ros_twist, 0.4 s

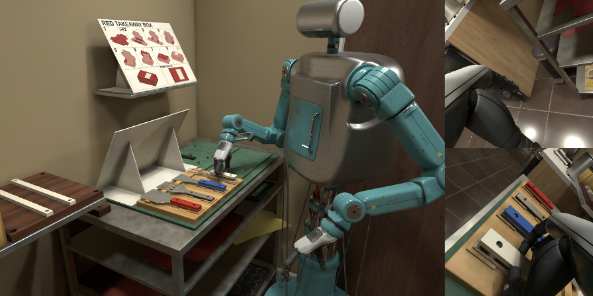R 385 -140 909, 1 1 -100, 72 69 2, 11, tips 17 29 106, 18 64 108, 7 45 63. L 270 330 804, 0 0 -100, -100 0 0, 96, tips 15 12 123, 21 -106 124, 4 -106 125. Base. Camera 699 999 1432, -25 -91 -32, -96 26 0

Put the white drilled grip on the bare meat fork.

right_twist: {linear: {x: 0.000, y: 0.000, z: -0.011}, angular: {x: 0.00, y: 0.00, z: 0.00}}
right_gripper: {position: 0.000}
right_thumb: {thumb_x: 0.000, thumb_y: 0.000, thumb_z: 0.000}
right_index: {index_x: 0.000, index_y: 0.000, index_z: 0.000}
right_middle: {middle_x: 0.000, middle_y: 0.000, middle_z: 0.000}
left_twist: {linear: {x: 0.000, y: 0.000, z: 0.000}, angular: {x: 0.00, y: 0.00, z: 0.00}}
left_gripper: {position: 0.096}
left_thumb: {thumb_x: 0.000, thumb_y: 0.000, thumb_z: 0.000}
left_index: {index_x: 0.000, index_y: 0.000, index_z: 0.000}
left_middle: {middle_x: 0.000, middle_y: 0.000, middle_z: 0.000}
cmd_vel: {linear: {x: 0.000, y: 0.000}, angular: {z: 0.000}}
